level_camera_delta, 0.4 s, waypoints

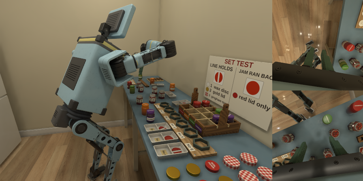R 35 249 1227, -21 98 -2, -3 1 100, 68. L -272 236 1446, -1 100 0, 100 1 -1, 22. Base. Camera 460, 0 32 95, 100 1 0

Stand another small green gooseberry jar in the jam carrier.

R438545552500485504500 L500500500 B500500500
